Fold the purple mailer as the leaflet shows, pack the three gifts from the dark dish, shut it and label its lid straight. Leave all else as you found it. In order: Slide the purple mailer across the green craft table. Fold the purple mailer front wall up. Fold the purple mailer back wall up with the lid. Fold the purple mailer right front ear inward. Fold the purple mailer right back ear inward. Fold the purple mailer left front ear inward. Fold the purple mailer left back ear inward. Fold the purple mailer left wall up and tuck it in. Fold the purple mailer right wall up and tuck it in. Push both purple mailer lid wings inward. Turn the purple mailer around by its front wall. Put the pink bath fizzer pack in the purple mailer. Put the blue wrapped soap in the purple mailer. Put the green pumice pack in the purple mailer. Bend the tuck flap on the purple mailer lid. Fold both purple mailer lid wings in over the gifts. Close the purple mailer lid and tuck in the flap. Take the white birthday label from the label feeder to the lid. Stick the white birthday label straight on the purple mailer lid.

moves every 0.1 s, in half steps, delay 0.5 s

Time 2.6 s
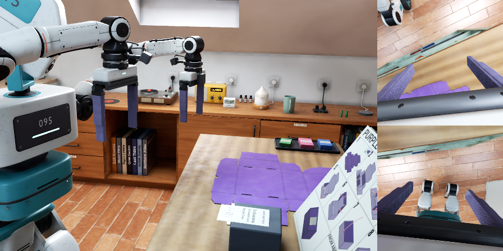C516 R453579493500600500456500410128e399525442 L503595598500600500543500590128e438541632

hold
R500496500 L500496500
R500486500e500486500 L500486500e500486500
R500472500e500470500 L500472500e500470500
R500460500e500460500 L500460500e500460500
R500450500e500458503 L500450500e500456497
R500450500e500458503 L500450500e500456497
R500458500e500460500 L500456500e500458500
R500462500e500460500 L500462500e500460500
R500462500e500460500 L500462500e500460500
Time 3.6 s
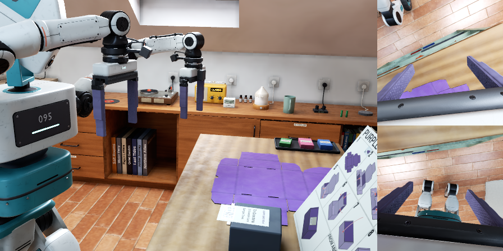C516 R453573493500600500456500410128e399519442 L503589598500600500543500590128e438536632

R500460500e500460500 L500460500e500460500
R500460500e500460500 L500460500e500460500
R500460500e500460500 L500460500e500460500
R500460500e500460500 L500460500e500460500
R500460500e500460500 L500460500e500460500
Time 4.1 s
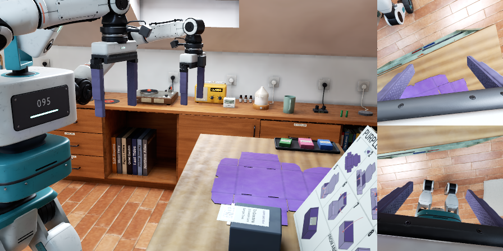C516 R453560493500600500456500410128e399508443 L503576598500600500543500590128e438524631

R500462500e500460500 L500462500e500462500
R500468500e501462499 L500468500e500464503
R500480500e501468496 L500480500e501472504
hold
hold
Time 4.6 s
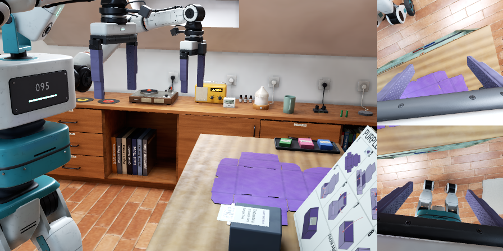C516 R453549493500600500456500410128e399497443 L503565598500600500543500590128e438513631

hold
hold
hold
B500500501
B500500506
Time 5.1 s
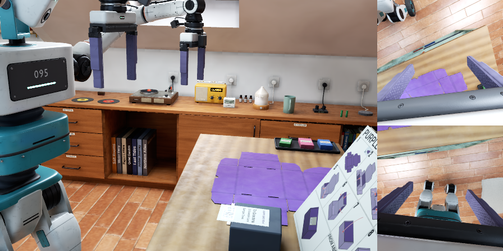C516 R453546493500600500456500410128e399491442 L503562598500600500543500590128e438507632

B500500515
B500500525
R500498503 B500500535
B500500544
L499500501 B500500551
B500500558
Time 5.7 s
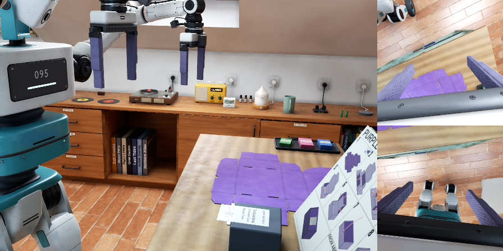C516 R453545494500600500457500410128e401491443 L502561600500600500542500591128e435507633

L499498501 B500500565
B500500570
R500500503 L499500501 B500500574
L499500501 B500500578
B500500580
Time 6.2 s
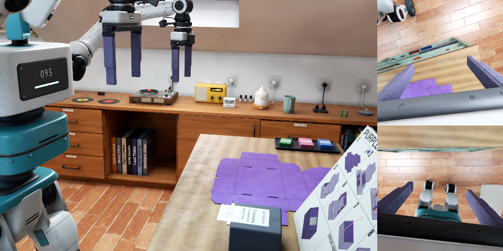C516 R457545509500600500472500404128e414491451 L489561620500600500528500596128e416507644

B500500580
L500500500 B500500580
B500500579
B500500576
B500500571
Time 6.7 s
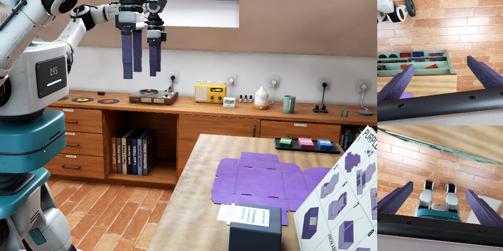C516 R458545535500600500500500400128e434491468 L458561651500600500500500600128e380508653

B500500566
R501500499 B500500561
B500500554
L501500499 B500500546
B500500538
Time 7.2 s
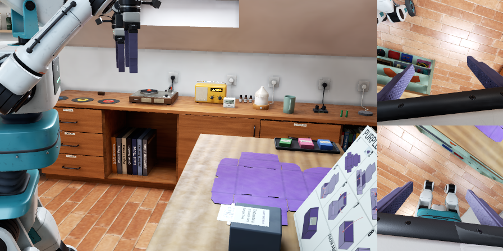C516 R450545564500600500532500405128e448491490 L413561674500600500468500595128e342508652

R501500499 B500500529
B500500520
L503500500 B500500510
R501500499 B504500498
B513500482
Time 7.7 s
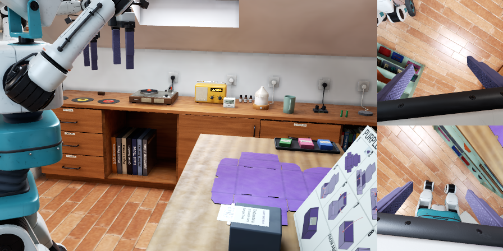C516 R442545579500600500548500413128e453491507 L385561680500600500451500587128e318508645

B526499466
L507502501 B537498451
R507502499 L508502500 B546498441
B551497434
L503498500 B552497432
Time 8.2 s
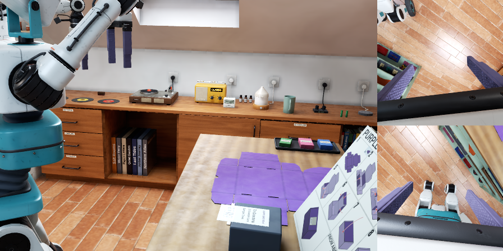C516 R442545582500600500551500414128e455491509 L382561682501600500449500586128e318507646

B550497435
B545498442
B536498453
B524499468
L494498500 B511499485
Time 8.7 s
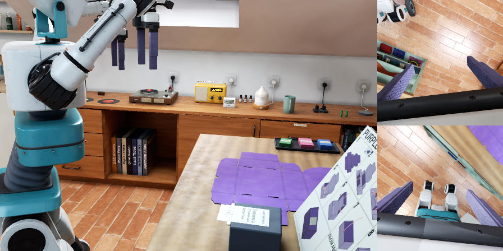C516 R472545575500600500533500406128e472491500 L433561685500600500467500594128e369507664

R494498503 L490498501
hold
L499500501
hold
hold
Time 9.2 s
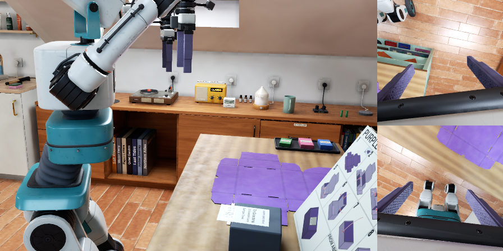C516 R497545564499600500516501401128e482491491 L479561679499600500484500599128e406507669

hold
hold
hold
L503500500500500497500
L508500500500500494500
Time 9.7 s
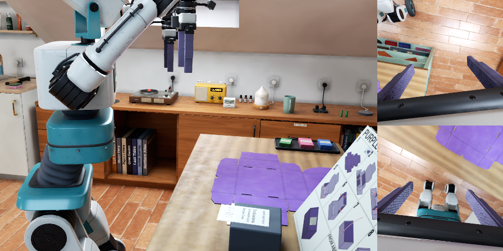C516 R496545564500600500516500401128e481491492 L477561679500600500484500599128e404507669

L513500502499500490500
L518500499497498486500
L524498499499498482500
L530496499497500477500
L537492495496500473500
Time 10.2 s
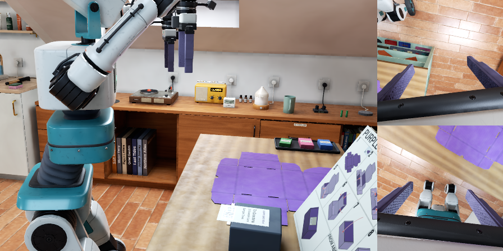C516 R496545564500600500516500401128e481491492 L478561679502600500484500599128e404508669

L544488493496498470500
L550484491496500467500e480534511
L555480488497502463500e480536511
L560478486500506460500e483544514
L565480489507512459500e487544513
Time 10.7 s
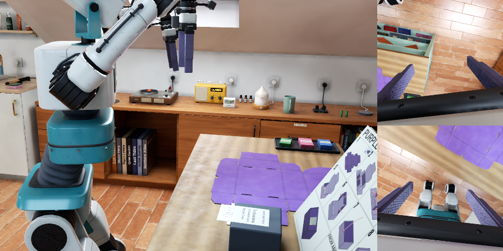C516 R496545564500600500516500401128e481491492 L486560679521598498484506598128e400514672

L567492493519522462500e489536508
L561506496531528466500e487524504
L554514498538532471500e484514501
L547520493543536472500e486512500
L543522483545538475500e486512500
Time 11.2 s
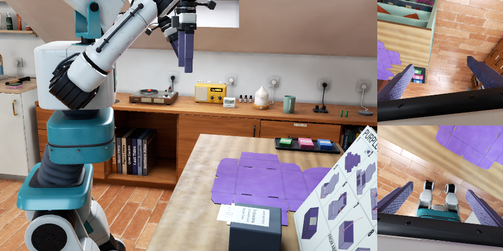C516 R496545564500600500516500401128e481491492 L503555676556583496494509599128e395524676

L540518472547540474500
L536514459548544472500
L534506452553546468500e483512500
L536488459560546461500e486514500
L537464472565542452500e489514500
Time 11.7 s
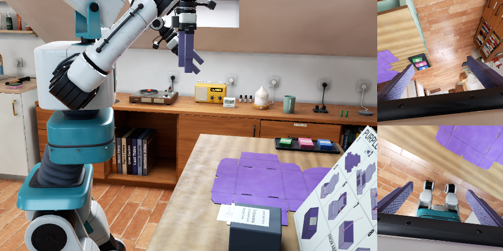C516 R496545564500600500516500401128e481491492 L515559674574567503521473594128e392529676

L531446483570538451500e489512500
L523436483573536451500e492512500
L513440473573534451500e494510500
L500450455573536454500e493514501
L488466433571540455500e497518503
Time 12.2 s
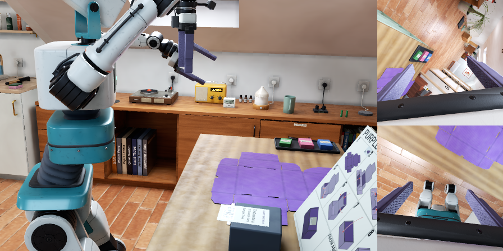C516 R496545564500600500516500401128e481491492 L525557664592538498534421551128e389532676

L481476415567544457500e507522504
L478484401561546459500e514530509
L473494384557548461500e527534510
L468500377554550464500e538534513
L466514374553552465500e547530510
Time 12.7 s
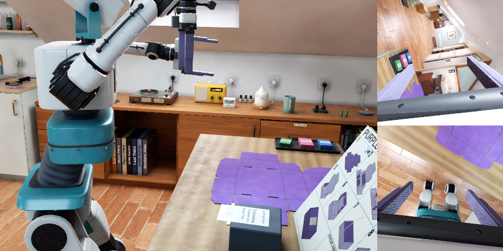C516 R496545564500600500516500401128e481491492 L527543651596500473493404474128e387536676

L461528378553552468500e552524510
L456546389555552471500e555520508
L454558405558550474500e555514505
Re501498499 L455570420560548478500e557504503
Re500504500 L458580440561546479500e554496500
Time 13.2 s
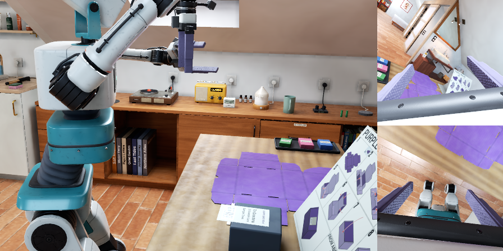C516 R496545564500600500516500401128e481491492 L519543618571495430443438446128e395544679

L462590459567546479500e554490498
Re500500500 L470588484564540482500e551482498
L477584505561534485500e547478493
L486578523562530486500e541474493
L495570538561528488500e538474493
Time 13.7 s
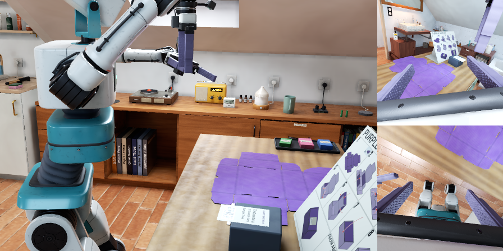C516 R496545564500600500516500401128e482491492 L507561597536529411411484458128e409547680

L502558551558524491500e537472492
L507548558557518492500e533470490
L511536565554516492500e527470490
L514524568550514493500e520470492
L516516568545510495500e517470492
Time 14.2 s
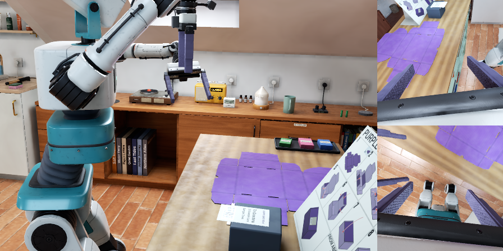C516 R496545564500600500516500401128e482491492 L503581600519568429402511484128e421541679

L515508564541506493500e514474492
L515500558537506495500e514478492
L514496551533504496500e510478493
L511494545525502497500e506482494
L508492537520502497500
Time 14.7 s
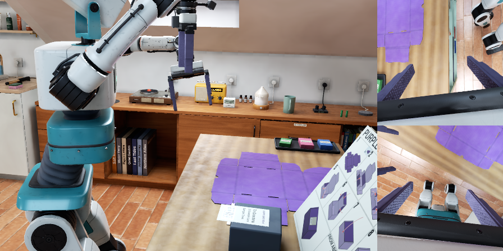C516 R496545564500600500516500401128e482491492 L506590618517593466402520507128e428533676

L507494527516502499500
L504496516510500499500
L504498507
L501498501501500499500
hold
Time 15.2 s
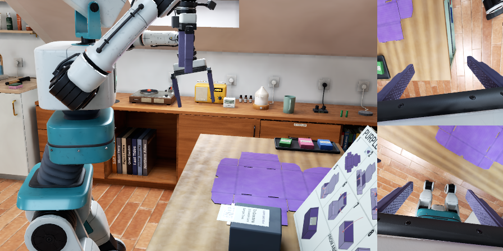C516 R496545564500600500516500401128e482491492 L509589632520598493404521516128e431528675

hold
hold
R530530485511504500460 L496518459500500500482
R558560468520508500460 L492536418
R572572457524510502460 L492544398e551484475
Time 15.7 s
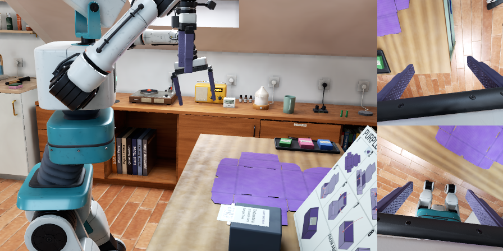C516 R496545564500600500516500401128e482491492 L510588633521598496404521517128e431528674

R571570461525510500460 L492544401e555478468
R567570465524510499460 L491542405e560484464
R567570462524510499460 L491542402
R570568462524510499460e512554424 L491544402
R571568461524510499460e506556429 L491548405
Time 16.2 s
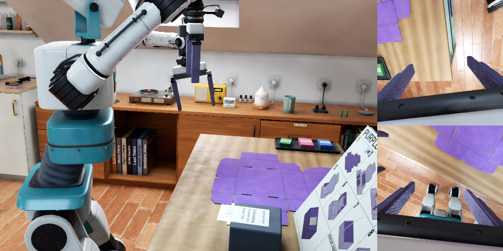C516 R507555559500599512511512401098e488497479 L509595619521598497404521517127e438526671

R570568462524510499474e505560434 L489554412
R570568462525510500500e503564441 L489558418
R570568462524510499500 L491554433
R568566461524510499500 L492544452
R568566461524510499500 L495524474
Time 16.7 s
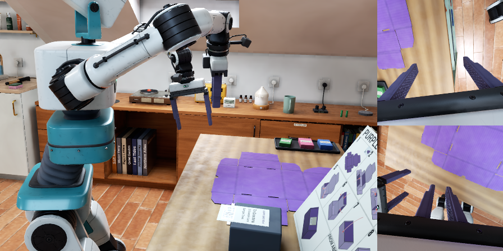C516 R527576548503593537501537407000e492512457 L506608590521598497404521517110e457523659

R570566462524510499500 L499508493
R568566464524510499500
R565570464523510500500
R555580468520510500500
R543586478513508499500
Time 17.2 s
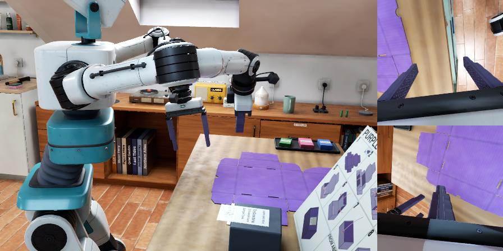C516 R546595537507582557493557418000e493531443 L504619577521598497404521517110e469527647

R523580489507504499500e503544509
R507564499
R501536499
R500512500
R500500500
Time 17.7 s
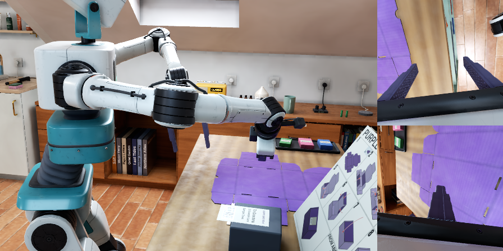C516 R560614530512571569487570430000e493550440 L504619577521598496404521517110e469527647

hold
hold
hold
R499510496 L499502496
R500520492 L499506493
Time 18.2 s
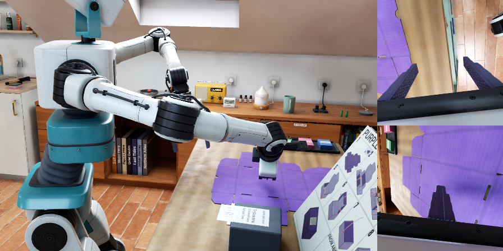C516 R561623529512570570487571431000e493554442 L504619577521598496404521517110e469527647

R501520493 L499506493
R501514499 L500502497
R497514500
R494514500
R496514499
R491516503
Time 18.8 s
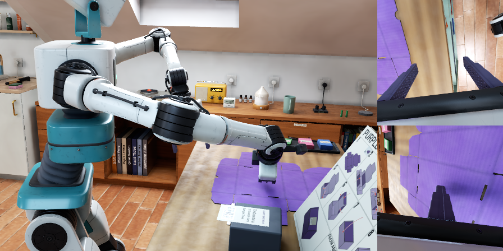C516 R561626528512570570487571431000e493556442 L504620576521598496404521517110e470527646

R473516521
R453516543
R442516555
R439518557
R437518556e510480510
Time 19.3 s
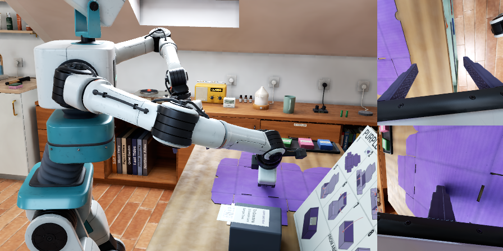C516 R561628528514570570488572431000e492557441 L504620576521598496404521517110e470527646

R436518557e515478519
R436516557e515482521
R436518557
R439518555
R440516553
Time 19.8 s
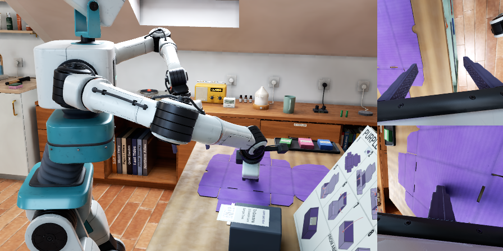C516 R549628540514570570488572431000e493553441 L504620576521598496404521517110e470527646

R446516545
R456518535
R472516522
hold
hold
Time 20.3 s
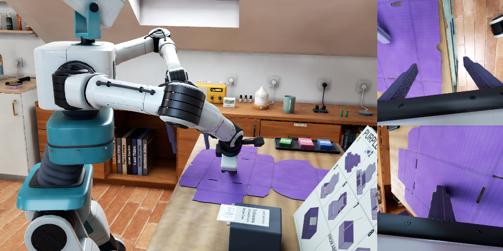C516 R535628554514570570488572431000e497546447 L504620576521598496404521517110e470527646

hold
R490520501 L503504511500508500500
R489524500 L503506520500514500500
R482524501 L504506521500516500500
R475524503 L504506518499514501500
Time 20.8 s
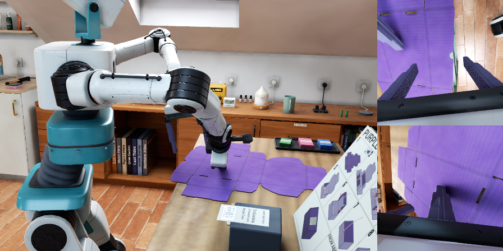C516 R531628559514570570488572431000e499541452 L504620576521598496404521517110e470527646

R469524503e507488518 L503504511
R467524504e506492514 L501502504501502501500
R473524501
hold
hold
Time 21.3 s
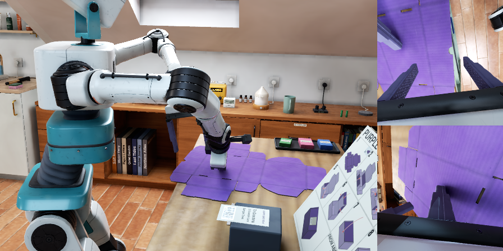C516 R530628559515569571488573432000e499540453 L504621580520598494406521527110e467529651

hold
R484524498
hold
L503508500
R484530498 L507538501
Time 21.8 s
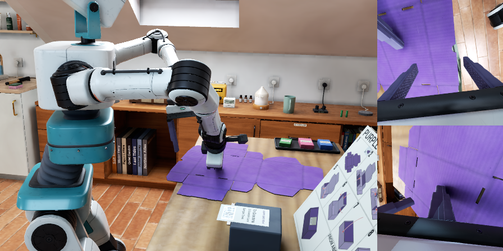C516 R527628560514569571488573432000e500537454 L504621581519598494406520528110e467529650

R483534497e504518504 L513562502
R483540497e504522504 L523544495
R482544496e504526504 L530512493
L521492493500502503500
L513482499500500506500
L516472499501500507500
L520468497501500507500
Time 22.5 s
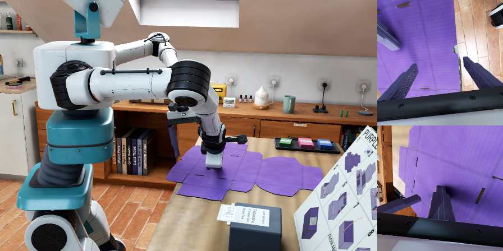C516 R527628560515568572489573433000e499539454 L506630581519598495406520528110e470534648

L526468495503500506500
L530466493503500506500
L534464492501500504500
L538464490500500503500
L545468489
